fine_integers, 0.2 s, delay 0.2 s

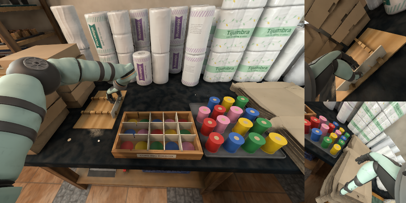R 350 -438 207, -1 0 -100, 100 0 -1, 81, tips 13 -10 103, 18 89 104, 3 90 105. L 608 349 45, 0 0 -100, 18 -98 0, 12, tips 13 -27 105, 17 -51 106, 4 -52 106. Base. Head 14 29. Camera 196 21 447, 73 21 -65, 24 -97 -5
35016,-43768,20741,-22166,-22156,41,8060,1260,-1035,10330,1783,8898,10428,339,8962,10528,60834,34851,4503,-31282,-2819,-29,1217,1312,-2670,10464,1728,-5137,10562,378,-5157,10553,0,0,0,2460,5019

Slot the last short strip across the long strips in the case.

35006,-43761,20744,-22164,-22154,43,8060,1258,-1031,10331,1785,8896,10429,337,8960,10529,60834,34851,4268,-31285,-2822,-43,121,1312,-3270,10464,1729,-4537,10562,378,-4557,10553,-5,-13,-4,2458,5021
